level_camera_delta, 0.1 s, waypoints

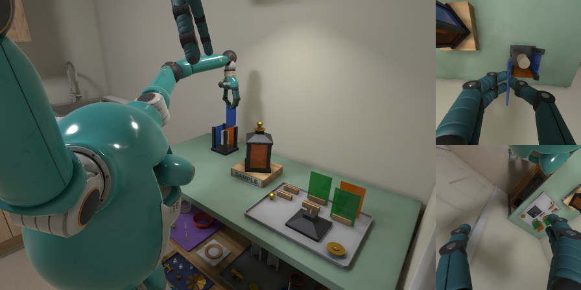R -31 11 406, 25 97 0, 2 0 100, 126, tips 0 -75 146, 12 74 147, -12 74 147. L 68 303 1255, 6 100 -6, -71 8 70, 0, tips 0 8 145, 12 -7 146, -12 -6 146. Base. Camera 561, 0 38 92, 100 0 0

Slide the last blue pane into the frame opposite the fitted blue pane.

R500499499 L498508501500501499501t500485492i500512494m500512494 B500500500
